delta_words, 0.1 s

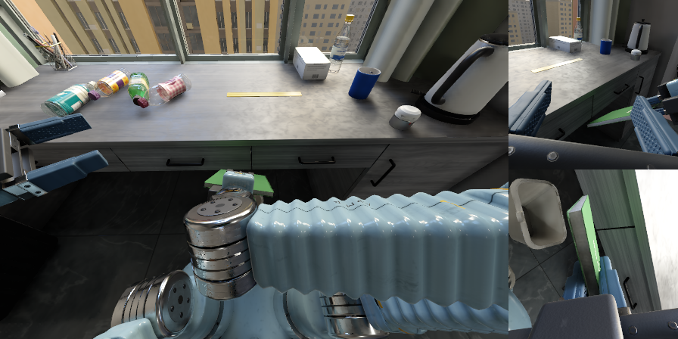R -34 322 219, -3 67 74, 15 -73 66, 17. L -271 179 210, 76 7 65, 64 11 -76, 94. Camera 1105, 0 77 64, 100 0 0

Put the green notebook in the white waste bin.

R left 10 down 10 away 16 tipnear 10 cw 2 tipleft 1 close 17 L right 0
